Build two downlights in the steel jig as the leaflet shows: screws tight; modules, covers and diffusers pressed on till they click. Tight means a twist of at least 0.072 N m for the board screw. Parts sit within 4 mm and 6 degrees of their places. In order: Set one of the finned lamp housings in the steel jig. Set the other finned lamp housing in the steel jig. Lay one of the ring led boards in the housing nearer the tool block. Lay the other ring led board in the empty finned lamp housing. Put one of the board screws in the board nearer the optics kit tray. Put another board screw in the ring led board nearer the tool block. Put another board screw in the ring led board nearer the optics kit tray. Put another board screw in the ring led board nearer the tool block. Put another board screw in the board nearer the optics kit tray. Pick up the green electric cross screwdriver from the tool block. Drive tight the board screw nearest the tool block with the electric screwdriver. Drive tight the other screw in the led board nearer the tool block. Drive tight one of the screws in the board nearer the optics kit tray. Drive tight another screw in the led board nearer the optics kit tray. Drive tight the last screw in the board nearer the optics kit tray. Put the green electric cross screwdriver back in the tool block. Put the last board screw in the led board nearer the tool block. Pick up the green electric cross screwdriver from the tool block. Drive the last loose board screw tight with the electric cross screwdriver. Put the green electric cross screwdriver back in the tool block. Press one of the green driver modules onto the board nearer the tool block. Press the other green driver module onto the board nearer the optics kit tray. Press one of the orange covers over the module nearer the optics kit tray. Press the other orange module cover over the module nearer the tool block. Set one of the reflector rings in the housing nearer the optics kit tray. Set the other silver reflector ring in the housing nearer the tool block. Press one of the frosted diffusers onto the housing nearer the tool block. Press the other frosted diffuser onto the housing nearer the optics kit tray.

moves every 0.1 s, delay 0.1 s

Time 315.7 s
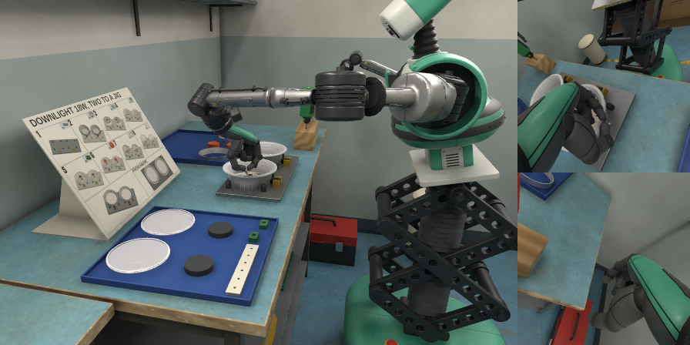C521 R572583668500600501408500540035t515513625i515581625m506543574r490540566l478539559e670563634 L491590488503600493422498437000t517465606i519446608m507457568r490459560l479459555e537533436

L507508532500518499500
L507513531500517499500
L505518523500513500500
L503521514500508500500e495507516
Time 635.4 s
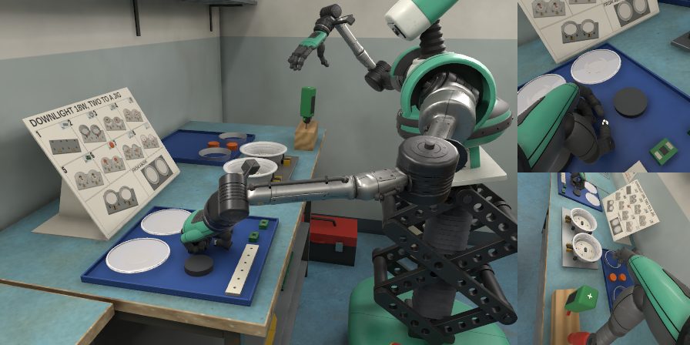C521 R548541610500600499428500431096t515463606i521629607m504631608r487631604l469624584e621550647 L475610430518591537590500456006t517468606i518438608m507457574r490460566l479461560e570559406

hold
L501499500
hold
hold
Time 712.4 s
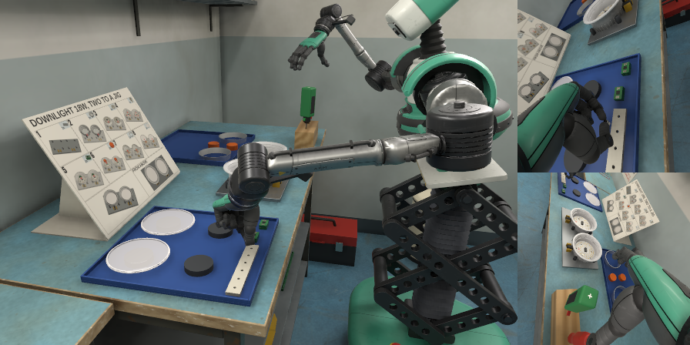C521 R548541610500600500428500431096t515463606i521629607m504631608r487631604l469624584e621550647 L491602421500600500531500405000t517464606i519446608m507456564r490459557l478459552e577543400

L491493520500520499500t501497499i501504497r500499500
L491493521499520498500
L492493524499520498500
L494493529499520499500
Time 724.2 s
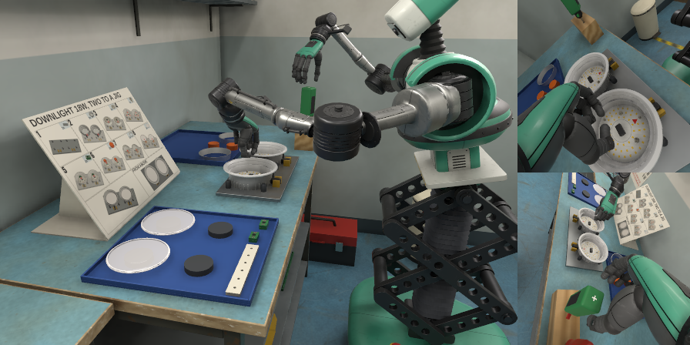C521 R546549608500600500434500425064t515507624i521586625m504587625r487587622l472589609e621553647 L492590513505600495467497406005t517467606i518439608m507456574r490460566l479461560e538551439

L491497473500481501500
L491497473500481501500e514493475
L491496473500481501500
L491495473500481501500
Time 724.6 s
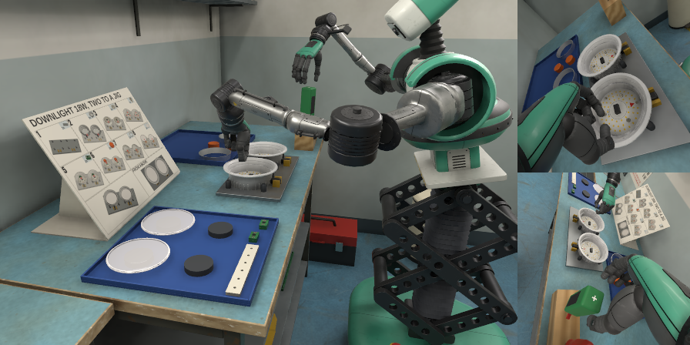C521 R546549608500600500434500425064t515507624i521586625m504587625r487587622l472589609e621553647 L488588502504600496494497400005t517467606i518439608m507456574r490460566l479461560e544549428

L491497473499481501500
L491496473499481501500
L491496473500481501500
L491496473500481501500
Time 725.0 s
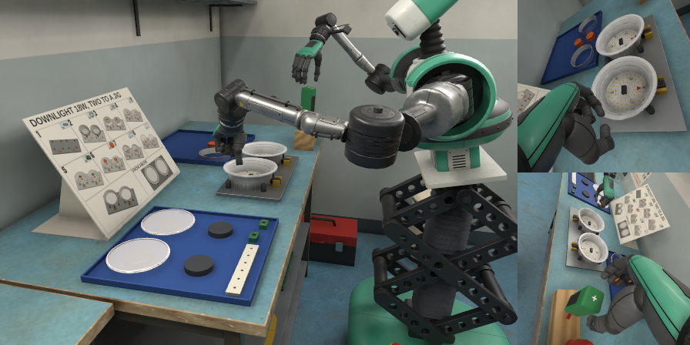C521 R546549608500600500434500425064t515507624i521586625m504587625r487587622l472589609e621553647 L484587491504600497522496403005t517467606i518439608m507456574r490460566l479461560e550547419

L491497473500481501500
L491496474500481501500
L491496474500481501500
L491496473500481501500
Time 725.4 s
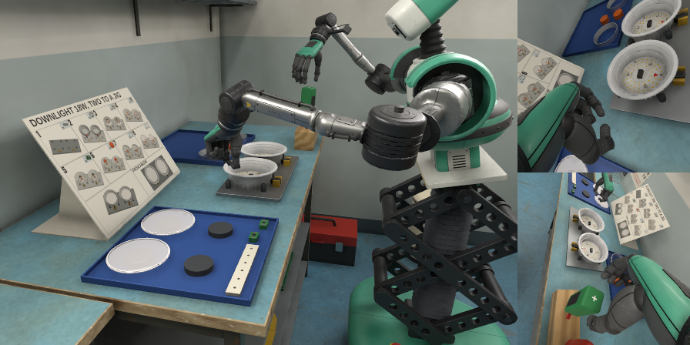C521 R546549608500600500434500425064t515507624i521586625m504587625r487587622l472589609e621553647 L481585480504600498548497412005t517467606i518439608m507456574r490460566l479461560e557546413

L492496473500481501500
L492496473499481501500
L491496473499481501500
L490496474500481501500
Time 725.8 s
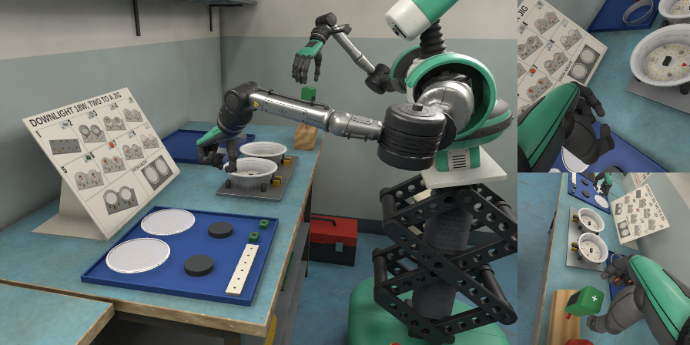C521 R546549608500600500434500425064t515507624i521586625m504587625r487587622l472589609e621553647 L477584468503600499571497429005t517467606i518439608m507456574r490460566l479461560e562544408

L491496474500481501500
L491497474499481501500
L491496473499481501500
L491496473500481501500
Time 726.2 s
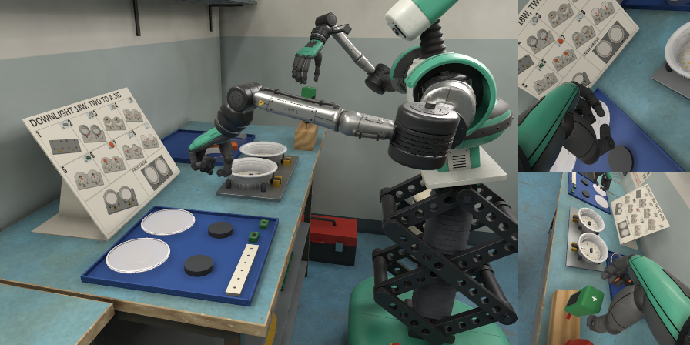C521 R546549608500600500434500425064t515507624i521586625m504587625r487587622l472589609e621553647 L473582457502600500587498452005t517467606i518439608m507456574r490460566l479461560e566543406

L491496473500480501500
L492497474499481501500
L492496475499482501500
L493497478499484501500
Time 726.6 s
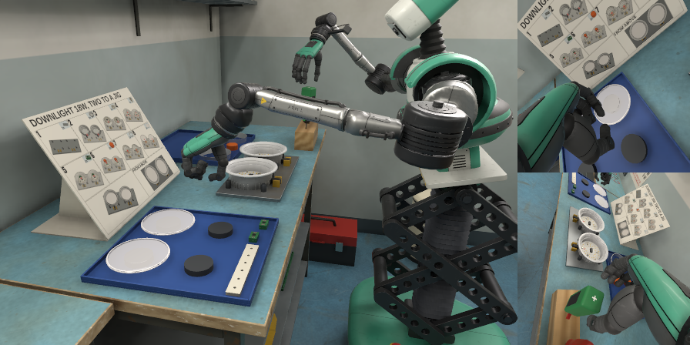C521 R546549608500600500434500425064t515507624i521586625m504587625r487587622l472589609e621553647 L469581446501600500597499478005t517467606i518439608m507456574r490460566l479461560e568542404

L494497482500487501500
L496498488500492501500
hold
L500500499499499500500
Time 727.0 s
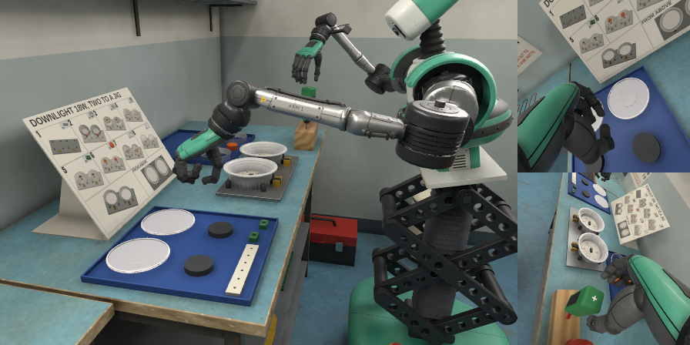C521 R546549608500600500434500425064t515507624i521586625m504587625r487587622l472589609e621553647 L467580440500600501600500493005t517467606i518439608m507456574r490460566l479461560e569542404

hold
hold
R500509499500497500500
R500519499500495500500
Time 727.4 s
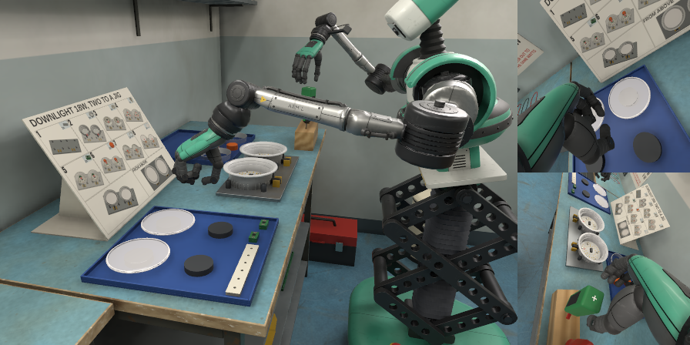C521 R546549608500600500434500424064t515507624i521586625m504587625r487587622l472589609e621553647 L467580439500600500600500494005t517467606i518439608m507456574r490460566l479461560e569542404

R500526500500496500500
R500528500500497500500
R501527500
R501523500
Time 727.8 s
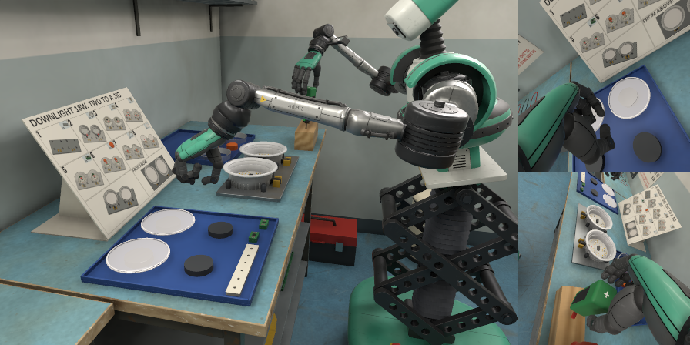C521 R546558608500600500439500421064t515507624i521586625m504587625r487587622l472589609e626555647 L467580439500600500600500494005t517467606i518439608m507456574r490460566l479461560e569542404

R500519500
R500516500
R500509500
R500503500
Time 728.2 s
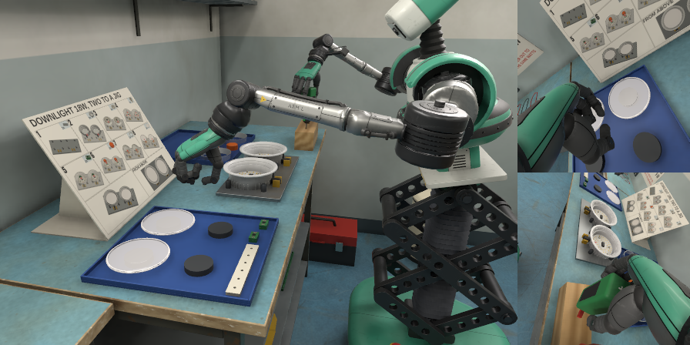C521 R546568608500600500439500421064t515507624i521586625m504587625r487587622l472589609e631555647 L467580439500600500600500494005t517467606i518439608m507456574r490460566l479461560e569542404

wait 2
Rt500506500i500495500m500495500r500495500l500494500
hold
Ri500495500m500495500r500495500
Rt500504500i500495500m500495500r500495500l500495500
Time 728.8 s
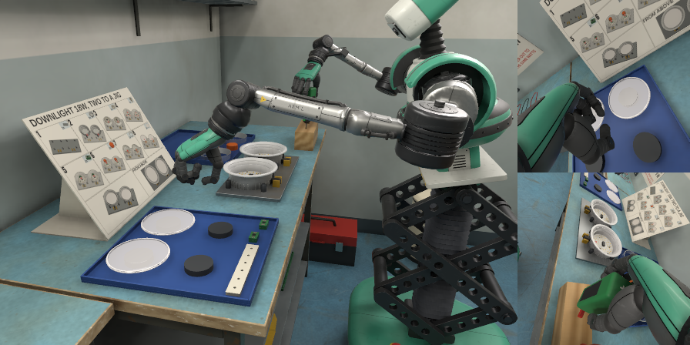C521 R546568608500600500439500421057t515511624i521583625m504583625r487584622l472584609e631556647 L467580439500600500600500494005t517467606i518439608m507456574r490460566l479461560e569542404

Rt500504500i500495500m500495500r500495500l500495500
Rt500504500i500495500m500495500r500495500l500495500
Rt500504500i500495500m500495500r500495500l500495500
Rt500504500i500495500m500495500r500495500l500495500
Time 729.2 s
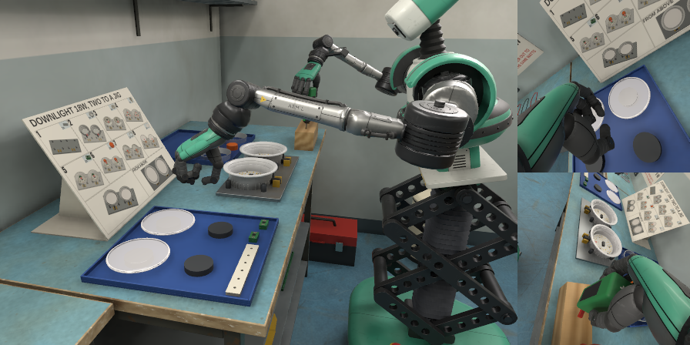C521 R546568608500600500439500421047t515516624i521577625m504577625r487578622l472579609e631556647 L467580439500600500600500494005t517467606i518439608m507456574r490460566l479461560e569542404

Rt500504500i500495500m500495500r500495500l500495500
Rt500504500i501496500m500495500r500495500l500495500
Rt501507499m500498499r500495500
Rt502526493i500488497m500494498
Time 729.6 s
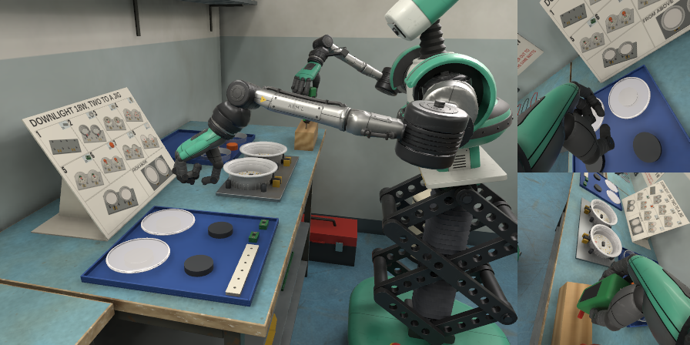C521 R546568608500600500439500421040t515518624i521573625m504573626r488572622l472573609e631556647 L467580439500600500600500494005t517467606i518439608m507456574r490460566l479461560e569542404

Rt504542484i499479494m500489496
Rt505546480i499475492m500487495r501493498
Rt505545480i499473491m501484495r501492498l500499500
Ri499472491l500497500
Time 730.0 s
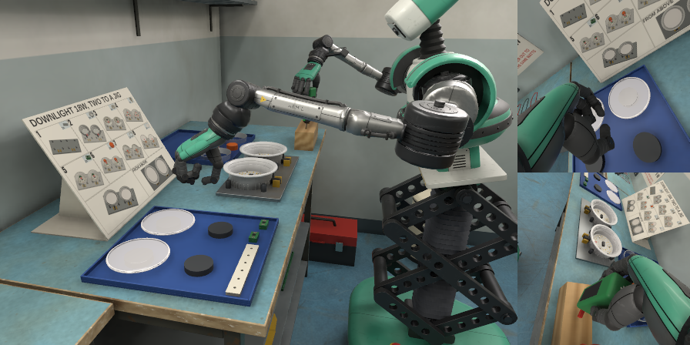C521 R546568608500600500439500421036t516522624i521573625m504573625r487570622l472571609e631556647 L467580439500600500600500494005t517467606i518439608m507456574r490460566l479461560e569542404

Rt504545480
Rm500484495
hold
Re505490502
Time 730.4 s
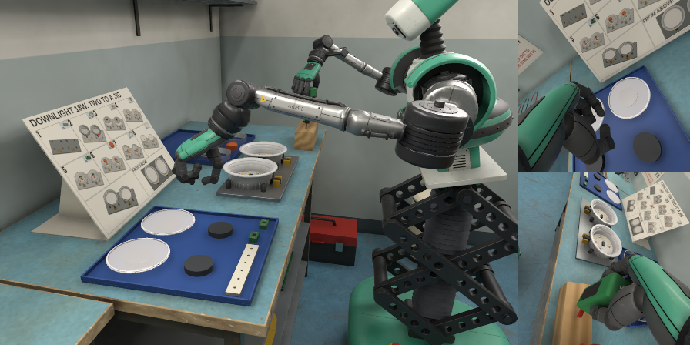C521 R546568608500600500439500421035t517522624i520572625m504572625r488569622l472568609e631556647 L467580439500600500600500494005t517467606i518439608m507456574r490460566l479461560e569542404

R500499500e510478504
Re512474504
Re508478502
Re506483501
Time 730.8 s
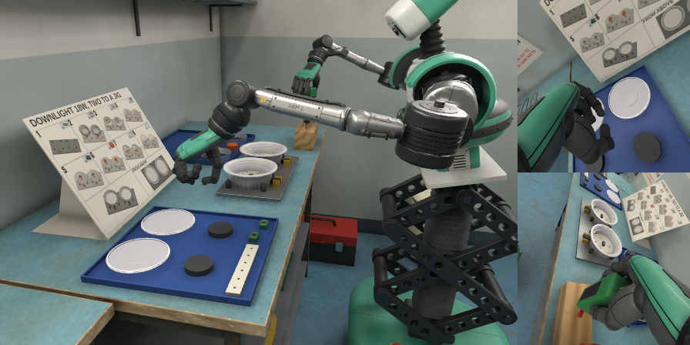C521 R546568608500600500439500421035t517522624i520572625m504572625r488569622l472568609e634549648 L467580439500600500600500494005t517467606i518439608m507456574r490460566l479461560e569542404

Re506486501
hold
Re504491501
Rt502545480
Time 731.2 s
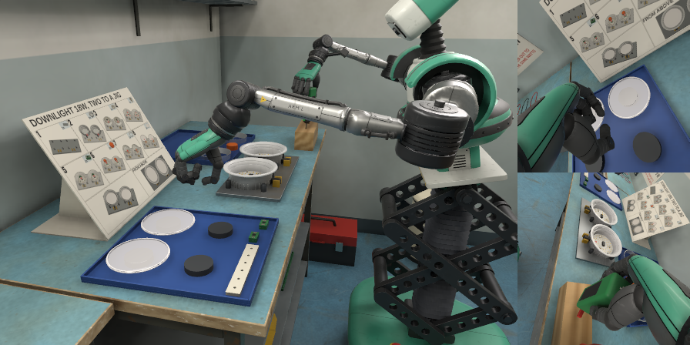C521 R546568608500600500439500421035t517522624i520572625m504572625r488569622l472568609e636543648 L467580439500600500600500494005t517467606i518439608m507456574r490460566l479461560e569542404

Re504493501
hold
Re503495501
hold
